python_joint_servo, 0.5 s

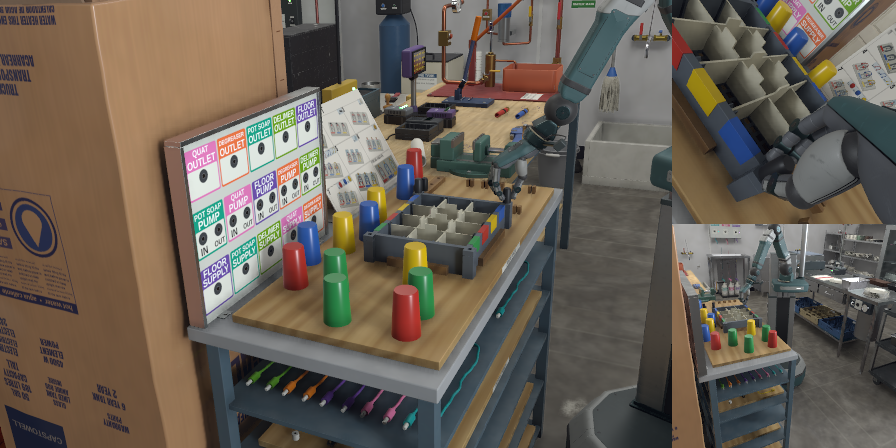R joints 54 20 134 -11 0, 341 -357 105, 0 0 -100, 59 -80 0, 11, tips 15 34 124, 24 60 125, 6 59 124. Torso joints 704. Base. Camera 1746 520 689, -63 -68 -37, -72 70 -5
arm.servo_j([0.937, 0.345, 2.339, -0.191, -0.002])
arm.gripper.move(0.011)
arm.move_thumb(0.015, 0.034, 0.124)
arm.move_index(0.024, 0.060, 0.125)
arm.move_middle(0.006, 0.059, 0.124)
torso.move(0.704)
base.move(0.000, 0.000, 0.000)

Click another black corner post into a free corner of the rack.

arm.servo_j([0.936, 0.353, 2.337, -0.196, -0.001])
arm.gripper.move(0.024)
arm.move_thumb(0.014, 0.027, 0.124)
arm.move_index(0.024, 0.067, 0.125)
arm.move_middle(0.006, 0.067, 0.125)
